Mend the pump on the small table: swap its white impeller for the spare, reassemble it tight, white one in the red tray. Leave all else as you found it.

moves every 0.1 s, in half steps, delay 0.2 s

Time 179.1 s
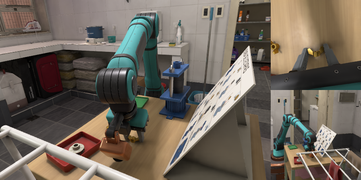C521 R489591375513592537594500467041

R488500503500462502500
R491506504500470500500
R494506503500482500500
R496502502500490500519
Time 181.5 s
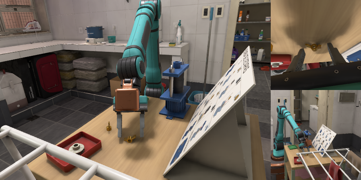C521 R486589373497578437600499494060

hold
hold
hold
R498498502
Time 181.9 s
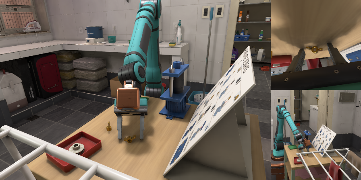C521 R486590373496571430600500494060

R496498502
hold
R496498500500500500460
R498498500500500500460
R500498500500500500460
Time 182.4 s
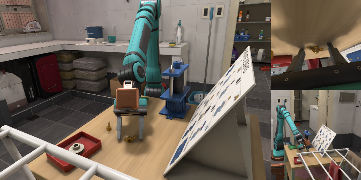C521 R485590373496571430600500494060

R500498502498500500460
R500498502500500500500
R502492502510502499500
R502484502524502499500
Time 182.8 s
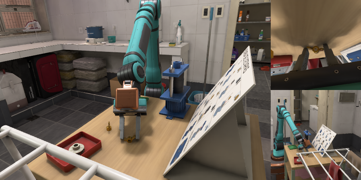C521 R485590373496571429600500494039

R500482502540504498500
R498484502552504497500
R498490502558506494500
R498492504562506495500
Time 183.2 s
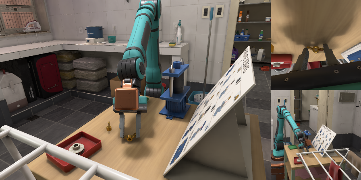C521 R485589373496580441600500493039

R500492504562506495500
R501494506562506494500
R502496504561506492500
R502498504561506491500
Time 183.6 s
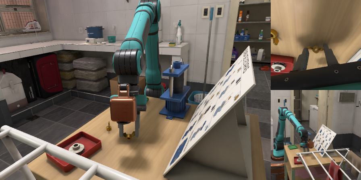C521 R485588373497596473599500489039

R502498504561504490500
R503498504561504492500
R501500506563504491500
R503502506561506491500
